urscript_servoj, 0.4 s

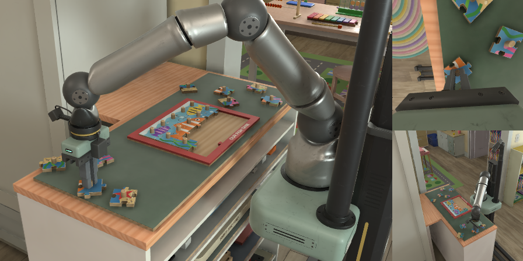R joints -60 36 -19 86 13 59 34, 434 423 34, 0 0 -100, 7 -100 0, 11. Torso joints 373. Base. Camera -223 1082 643, 44 -77 -46, -86 -51 3
servoj([-1.0468, 0.6355, -0.3339, 1.5048, 0.2282, 1.0345, 0.5863])
rq_move(230)
set_torso([0.373])
set_base([0.000, 0.000, 0.0000])

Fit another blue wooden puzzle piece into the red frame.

servoj([-1.0485, 0.5575, -0.3541, 1.5280, 0.2103, 1.0957, 0.6188])
rq_move(255)
set_base([0.000, 0.000, 0.0002])
